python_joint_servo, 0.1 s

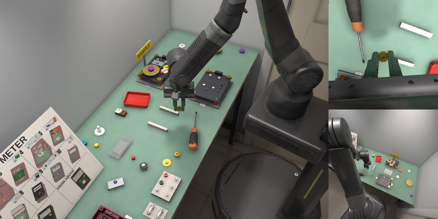R joints -46 39 104 1 37 -79, 391 249 98, -1 1 -100, 84 55 0, 17. Torso joints 492. Base. Camera -84 889 947, 45 -51 -73, -79 -61 -5
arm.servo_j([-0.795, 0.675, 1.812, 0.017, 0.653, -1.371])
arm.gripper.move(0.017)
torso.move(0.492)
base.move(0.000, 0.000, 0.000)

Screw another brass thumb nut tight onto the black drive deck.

arm.servo_j([-0.672, 0.647, 1.881, -0.006, 0.612, -1.913])
arm.gripper.move(0.000)
